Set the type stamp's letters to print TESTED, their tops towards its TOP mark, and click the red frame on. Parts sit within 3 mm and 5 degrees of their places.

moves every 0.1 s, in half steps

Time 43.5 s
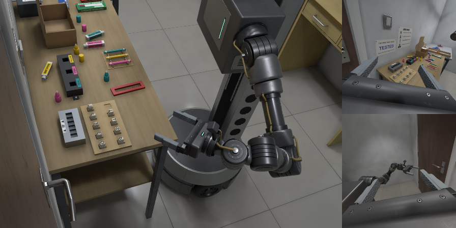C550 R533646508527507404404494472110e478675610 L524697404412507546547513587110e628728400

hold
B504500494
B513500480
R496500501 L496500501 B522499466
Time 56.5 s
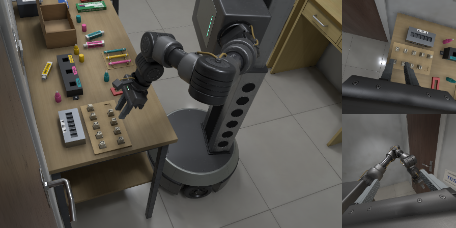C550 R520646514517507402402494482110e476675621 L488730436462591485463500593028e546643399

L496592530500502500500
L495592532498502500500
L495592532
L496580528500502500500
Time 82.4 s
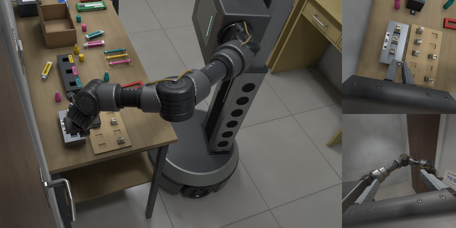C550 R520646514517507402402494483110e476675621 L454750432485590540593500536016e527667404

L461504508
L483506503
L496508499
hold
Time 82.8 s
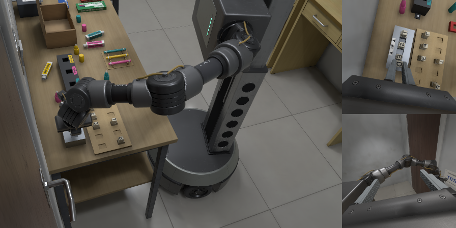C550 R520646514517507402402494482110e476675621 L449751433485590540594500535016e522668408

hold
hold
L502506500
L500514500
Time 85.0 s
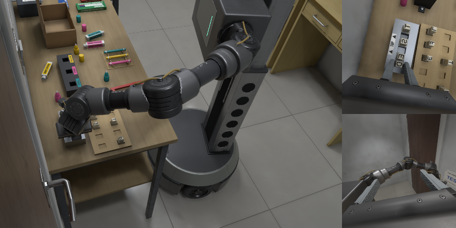C550 R520646514517507402402494482110e476675621 L449759433485590541594499535026e520673409

L500490500
L502478500
L505466503498500498500
L518468510493500496496
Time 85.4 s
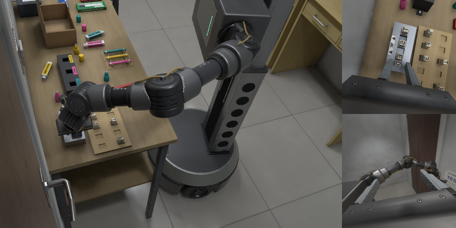C550 R520646514517507402402494482110e476675621 L449754434485591540593500536033e521671409

L538480524487500495500
L560498537479500492500
L577510551474498488500e514474493
L588516557470498488500e501470506
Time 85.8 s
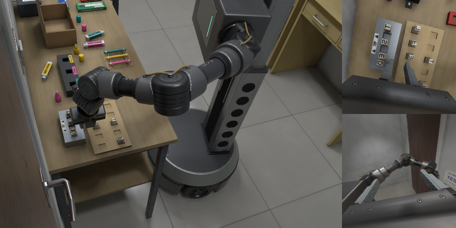C550 R520646514517507402402494482110e476675621 L460754441489595528593500536029e524666406

L596518561466498487500e488478516
L588514557468500487500e476482528
L581512554472500488500
L561512539480498490500
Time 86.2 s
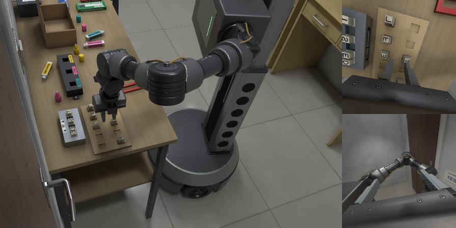C550 R520646514517507402402494482110e476675621 L478757452497600506593500537029e521661411

L538512524487498493500
L518512510
L507510504498500498500
L502506502
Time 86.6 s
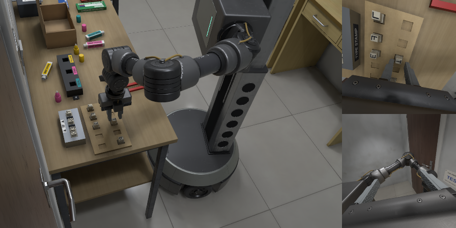C550 R520646514517507402402494482110e476675621 L483759456500600500593500538029e518662414

hold
hold
L500500500
hold
L500502498
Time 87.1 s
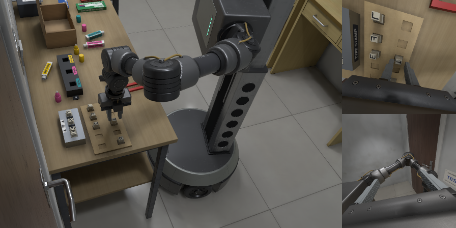C550 R520646514517507402402494482110e476675621 L483759456501600500593499538029e518662414

L498512500
L498522500500502500500
L498526500
L500520500500502502483
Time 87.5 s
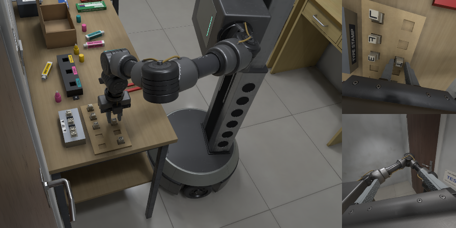C550 R520646514517507402402494482110e476675621 L483763456501600500593499537029e517664414

L500510500
hold
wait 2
L500502500500500500495
L500500500
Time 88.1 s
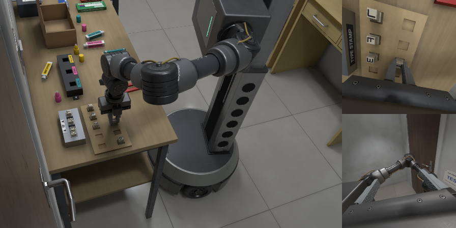C550 R520646514517507402402494482110e476675621 L483764456500600500593500537016e517665414

L500494500500498500500
L500486500500492500500
L500470500500474500500
L500458500500450500500
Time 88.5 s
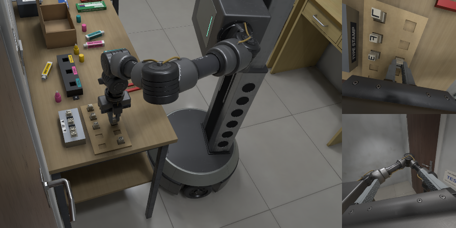C550 R520646514517507402402494482110e476675621 L483762455500600500590500544016e517664414

L498452500500424500500
L492454498500406500500e506476499
L479464494500394500500e502482502
L468476489500390500500e497494505
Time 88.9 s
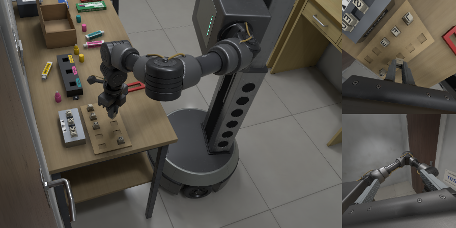C550 R520645514517507402402494482110e476675621 L481752455500600500548500588016e519660413

L460488486500390500500e491494512
L452494484500392500500e486494518
L450494484500392502500e484498519
L451496482500390502500e484506517
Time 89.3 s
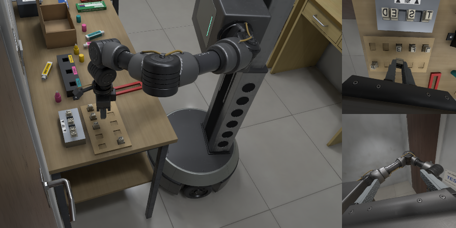C550 R520645514517507402402494482110e476675621 L473751452500600500483500598016e516659416

L449496481500390500500e482512519
L445498480500390500500e478504526
L441498480498390500500e475504532
L437498479498392502500e472510535
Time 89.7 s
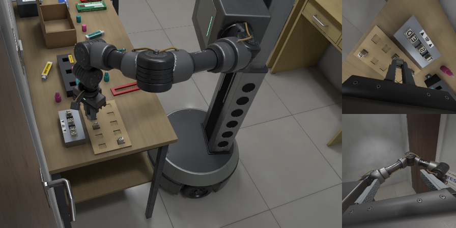C550 R520645514517507402402494482110e476675621 L461750448500600500413500550016e512660421

L435498478500392502500e469510543
L437500479500396502500e468512546
L447500481500414502500
L462504486500436500500
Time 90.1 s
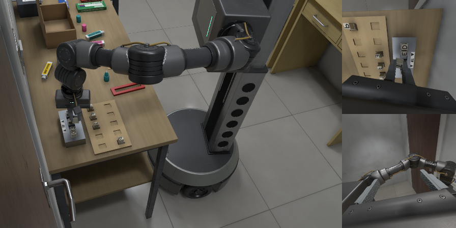C550 R520646514517507402402494482110e476675621 L448750443500600500402500482016e506663430

L479506492500464500500
L490508498498484500500
L498508500
hold
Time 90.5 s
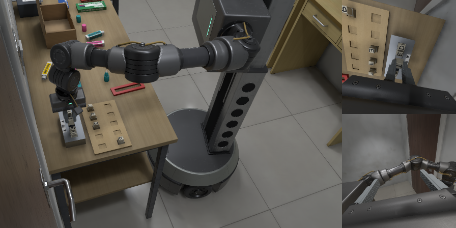C550 R520646514517507402402494482110e476675621 L445752442500600500406500465016e504666433

hold
hold
L502506500
L502514502
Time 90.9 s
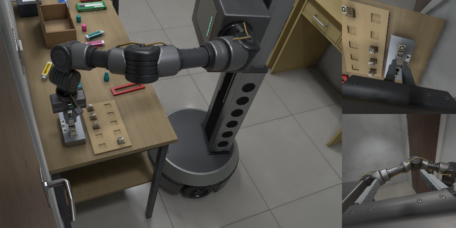C550 R520646514517507402402494482110e476675621 L445753442500600500406500465016e504666433

L502522502
L500522502
L500520502
L502516502
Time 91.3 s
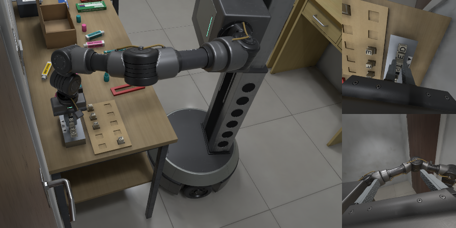C550 R520646514517507402402494482110e476675621 L445757443500600500406500465016e503669433

L502514500
L500514500
L500512500
L500508500
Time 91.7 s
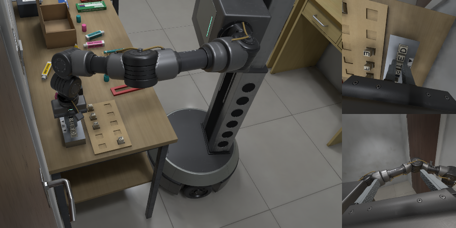C550 R520646514517507402402494482110e476675621 L445760443500600500406500465016e503671433

hold
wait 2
L500500500500502500510
hold
hold
